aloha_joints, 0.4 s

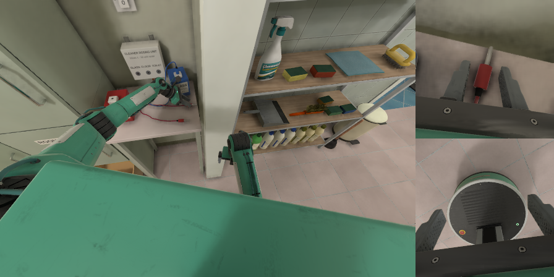R joints 1 -8 -24 109 -7 -113 22, 420 -55 879, 0 0 -100, 0 -100 0, 110. L joints 51 33 -58 54 -79 55 -70, 758 250 912, 27 -64 -72, -92 -40 0, 39. Torso joints 799. Base. Camera 123 14 1575, 51 9 -85, 18 -98 0
[0.896, 0.580, -1.011, 0.937, -1.375, 0.965, -1.216, 0.36, 0.014, -0.134, -0.426, 1.903, -0.127, -1.967, 0.381, 1.00, 0.799, 0.000, 0.000, 0.000]

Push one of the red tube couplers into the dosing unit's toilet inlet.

[0.883, 0.557, -1.006, 0.888, -1.367, 0.956, -1.260, 0.36, 0.014, -0.134, -0.426, 1.903, -0.127, -1.967, 0.381, 1.00, 0.799, 0.000, 0.000, 0.000]
